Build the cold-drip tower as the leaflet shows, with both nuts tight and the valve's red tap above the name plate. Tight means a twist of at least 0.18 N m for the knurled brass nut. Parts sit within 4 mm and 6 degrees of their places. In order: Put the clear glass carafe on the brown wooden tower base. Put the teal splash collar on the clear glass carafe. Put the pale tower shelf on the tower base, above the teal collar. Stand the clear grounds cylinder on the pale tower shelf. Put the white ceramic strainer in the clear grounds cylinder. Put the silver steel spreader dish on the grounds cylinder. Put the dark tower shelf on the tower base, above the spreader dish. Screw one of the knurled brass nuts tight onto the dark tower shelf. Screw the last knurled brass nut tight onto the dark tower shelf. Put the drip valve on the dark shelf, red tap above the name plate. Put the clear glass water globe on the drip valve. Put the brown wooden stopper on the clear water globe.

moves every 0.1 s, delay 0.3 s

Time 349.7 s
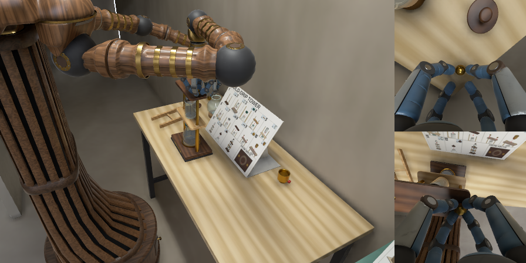C535 R495640528500600500476500403020t500480678i520499677m501520678r481500677e516570426 L517716669500600500408500461040t500530679i530500679m500470679r471500679e421606651

R499500500500543500500
R499499500500547500500
R499500499500547500500t501508496i487501494r510498495e501499501
R499500499501547500500 Le506502493
R499500499501548500500e500500500 L499499499500500500500
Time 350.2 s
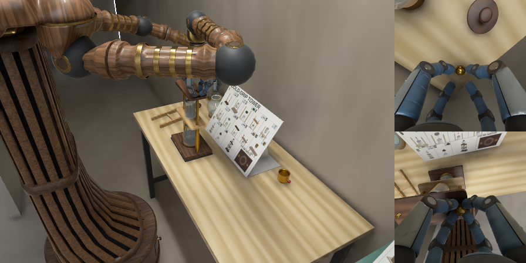C535 R495641528500600500441500419020t500480678i520499677m501520678r481500677e515569426 L517716669500600501408500461040t500530679i530500679m500470679r470500679e421607651

R499499499500548500500 Le504505496
R499500500500547500500e500497504
R499500500500547500500
R499500499500547500500
R499500499500547500500e500498502
